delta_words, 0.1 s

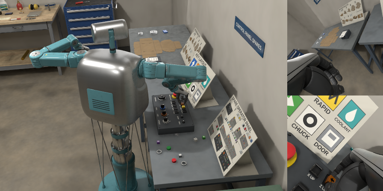R 205 1228 1860, 0 100 0, 100 0 9, 8, tips 16 30 124, 15 62 126, 6 45 63. L -491 986 2146, 0 100 1, -42 0 -91, 8, tips 15 -35 125, 24 -58 125, 6 -59 126. Base. Camera 1304, -3 53 85, 100 6 0

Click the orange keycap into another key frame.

R right 2 up 15 near 1 tipaway 0 open 3t501498500i500501500m500500500 L right 0 open 1t500501500i500499501m500500500 B500500500
